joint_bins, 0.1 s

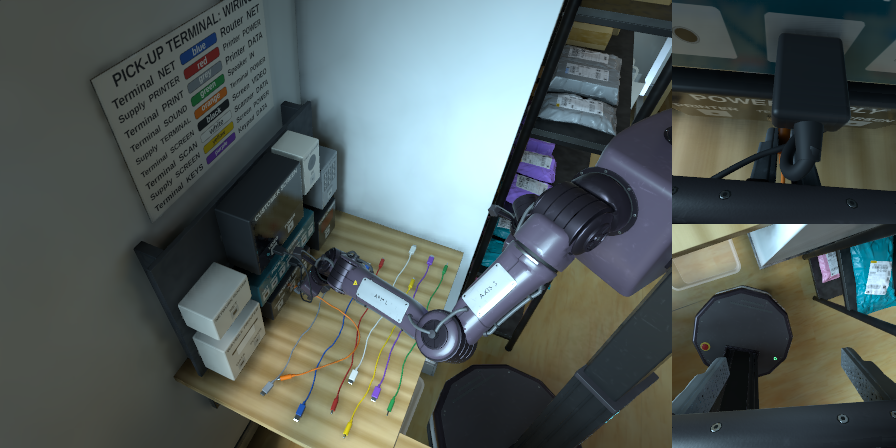R joints -5 14 -53 115 -7 -108 39, 262 -21 110, 2 -17 -99, 35 -92 16, 110. L joints -3 45 -2 77 -26 -40 72, 508 539 58, 47 30 -83, 55 -83 1, 11. Torso joints 914. Base. Camera -181 835 1110, 59 -35 -73, -51 -86 0

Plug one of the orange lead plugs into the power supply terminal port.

128 128 128 128 128 128 128 255 131 127 127 125 128 128 127 0 128 128 128 128
